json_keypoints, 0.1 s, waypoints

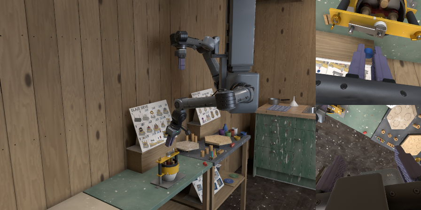R 392 5 693, 0 0 -100, 0 -100 0, 94. L 507 241 233, 29 -24 -93, 63 77 0, 17. Base. Camera 632 1813 774, -4 -98 -18, -100 4 -2
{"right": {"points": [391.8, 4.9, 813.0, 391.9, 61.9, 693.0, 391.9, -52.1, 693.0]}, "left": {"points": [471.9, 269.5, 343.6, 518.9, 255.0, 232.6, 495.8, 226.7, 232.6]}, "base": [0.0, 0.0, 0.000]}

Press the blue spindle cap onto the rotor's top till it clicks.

{"right": {"points": [392.0, 4.7, 812.8, 392.0, 61.7, 692.8, 392.0, -52.3, 692.8]}, "left": {"points": [472.6, 294.5, 339.5, 513.4, 273.4, 228.2, 500.5, 258.1, 228.2]}}
